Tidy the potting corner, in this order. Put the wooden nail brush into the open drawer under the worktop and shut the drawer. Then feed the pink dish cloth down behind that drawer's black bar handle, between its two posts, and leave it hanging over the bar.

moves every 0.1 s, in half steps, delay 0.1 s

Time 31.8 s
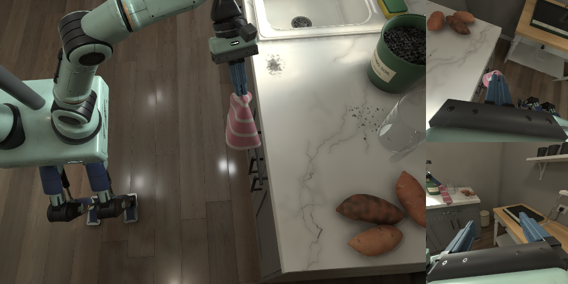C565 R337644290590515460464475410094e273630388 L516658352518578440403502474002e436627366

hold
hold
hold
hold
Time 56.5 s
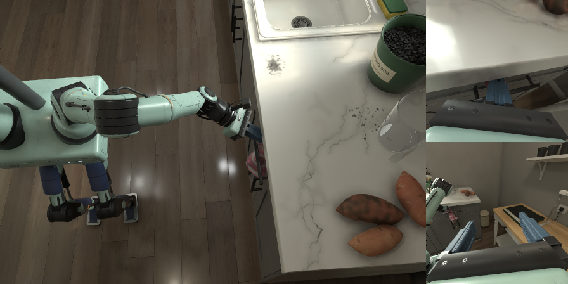C565 R337644290590515460464475410094e273630388 L539729357580554473468500405002e449649334

hold
hold
hold
hold
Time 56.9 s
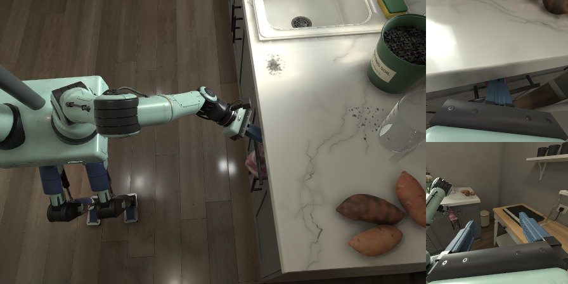C565 R337644290590515460464475410094e273630388 L539729357580554473468500405002e449649334

hold
hold
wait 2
L480502495503506506500
L461506491504512513500
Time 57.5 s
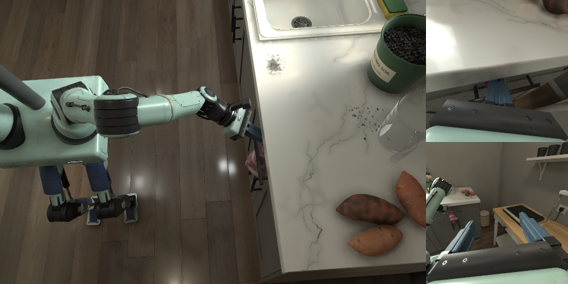C565 R337644290590515460464475410094e273630388 L539729357580554473468500405002e449649334

L443510489508516519500
L439516488508518519500
L445526487508516517500
L457538488504512513500
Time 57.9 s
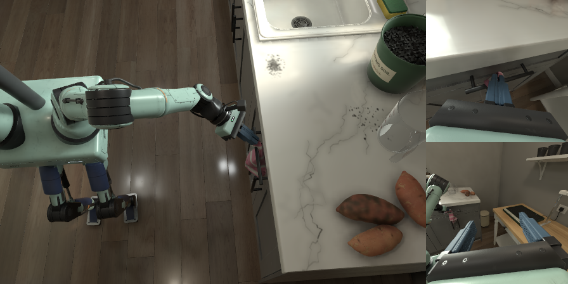C565 R337644290590515460464475410094e273630388 L530731356572562469460500408002e446644337

L473550490
L483558492
L491562491
L495560489
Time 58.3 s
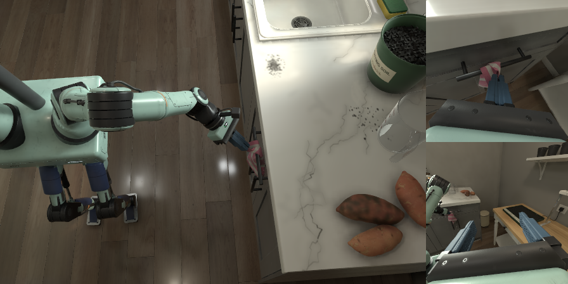C565 R337644290590515460464475410094e273630388 L524739354566567467456500410002e448647335

L499556490
L502552488
L505548489
L506548487e515550476
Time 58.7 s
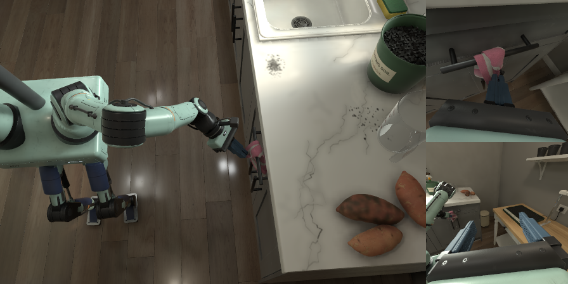C565 R337644290590515460464475410094e273630388 L524749352567567467456500410002e452656330

L506546487
L506548485
L508546485
L506542487
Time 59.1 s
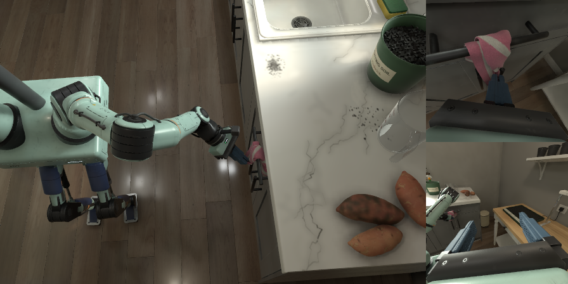C565 R337644290590515460464475410094e273630388 L525758349567567467456500410002e455665327

L505528493
hold
hold
hold
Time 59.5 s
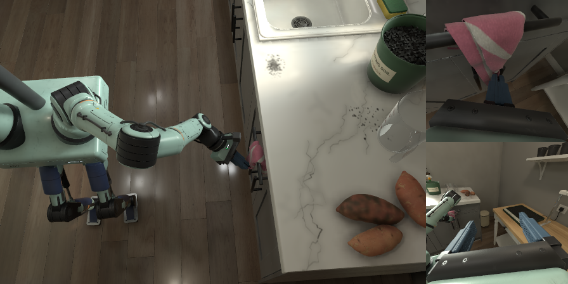C565 R337644290590515460464475410094e273630388 L526764348567567467456500410002e457670325

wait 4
L500500500500500500533
hold
hold
hold
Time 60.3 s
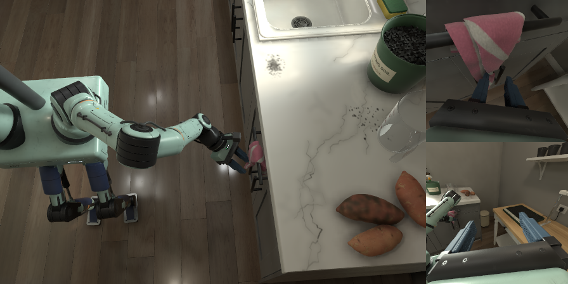C565 R337644290590515460464475410094e273630388 L526763348567567467456500410035e457670325

L490490503502500502507
L472474513505500509500
L453452522508500517512
L438436530511500524500e456398531
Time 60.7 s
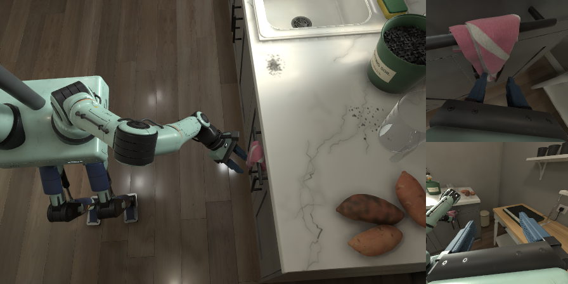C565 R337644290590515460464475410094e273630388 L523761349565569468456500410054e455667326

L436434530513502524506
L442444527511502522500
L461462521508500515500
L478480511
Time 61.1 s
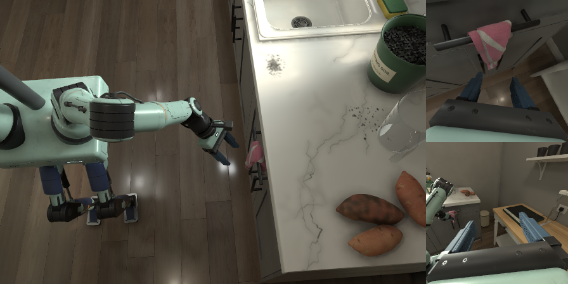C565 R337644290590515460464475410094e273630388 L513751353555579472455500411060e447649332

hold
hold
hold
hold
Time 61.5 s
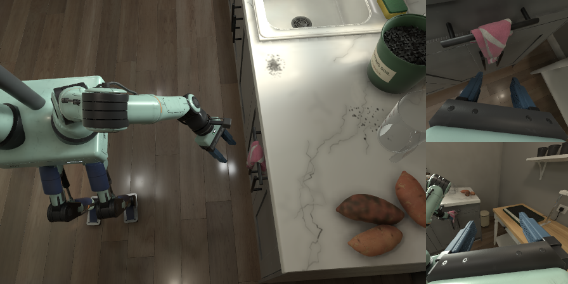C565 R337644290590515460464475410094e273630388 L510748355553581474456500410060e445645335

hold
hold
hold
hold
hold
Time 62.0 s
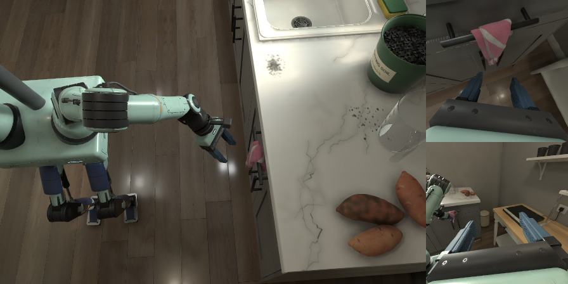C565 R337644290590515460464475410094e273630388 L511748355553581474456500410060e445645335

hold
hold
hold
hold
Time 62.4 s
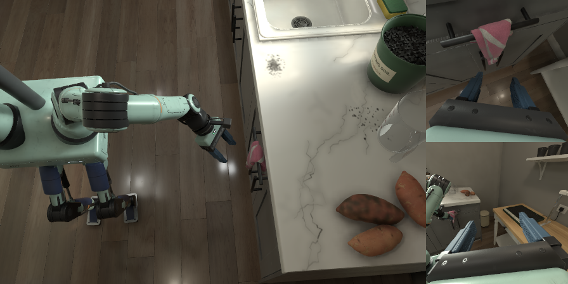C565 R337644290590515460464475410094e273630388 L511748355553581474456500410060e445645335

hold
hold
hold
hold
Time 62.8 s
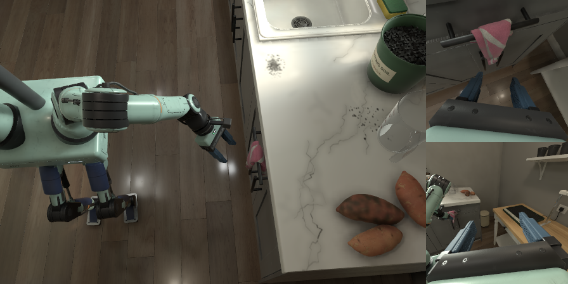C565 R337644290590515460464475410094e273630388 L511748355553581474456500410060e445645335

done
